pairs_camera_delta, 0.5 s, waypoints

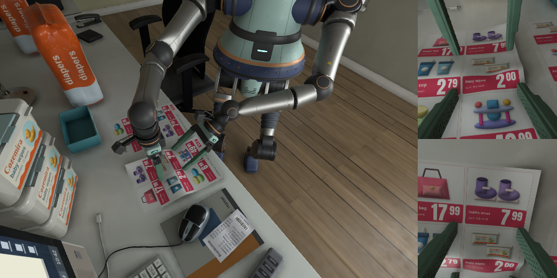R -171 87 724, -5 64 77, -48 -69 54, 80. L -95 60 762, -73 66 19, -48 -69 55, 80. Camera 645, 4 -63 -77

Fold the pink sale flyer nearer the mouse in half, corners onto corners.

R: position x=+0 y=+8 z=+10 rotation rx=+0.2 ry=-0.1 rz=+0.0 | L: position x=+0 y=+1 z=+1 rotation rx=-0.1 ry=+0.1 rz=-0.3 grip=+1
